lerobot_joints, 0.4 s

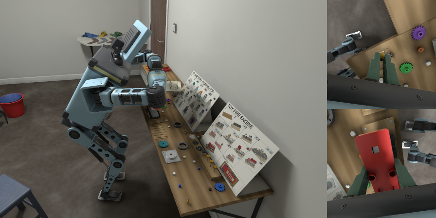R joints 132 22 -88 119 -79 90 -7, 379 -42 128, 0 -1 -100, -97 -25 0, 49. L joints 122 53 -85 133 94 -94 -36, 382 204 94, 0 0 -100, 90 -43 0, 8. Torso joints 342. Base. Camera 391 -1376 871, 3 86 -51, 100 -2 4
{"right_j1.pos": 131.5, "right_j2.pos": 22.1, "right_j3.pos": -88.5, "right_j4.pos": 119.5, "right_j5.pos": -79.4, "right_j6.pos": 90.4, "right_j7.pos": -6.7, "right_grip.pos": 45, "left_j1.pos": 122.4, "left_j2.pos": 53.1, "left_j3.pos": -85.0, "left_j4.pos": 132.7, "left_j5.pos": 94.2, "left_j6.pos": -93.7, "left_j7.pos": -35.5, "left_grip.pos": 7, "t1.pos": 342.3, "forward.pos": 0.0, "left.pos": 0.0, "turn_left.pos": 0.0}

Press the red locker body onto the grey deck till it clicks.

{"right_j1.pos": 128.1, "right_j2.pos": 21.5, "right_j3.pos": -91.4, "right_j4.pos": 121.4, "right_j5.pos": -84.2, "right_j6.pos": 88.0, "right_j7.pos": -4.5, "right_grip.pos": 36, "left_j1.pos": 122.4, "left_j2.pos": 53.0, "left_j3.pos": -85.0, "left_j4.pos": 132.8, "left_j5.pos": 94.2, "left_j6.pos": -93.7, "left_j7.pos": -35.4, "left_grip.pos": 0, "t1.pos": 342.3, "forward.pos": 0.0, "left.pos": 0.2, "turn_left.pos": 0.0}
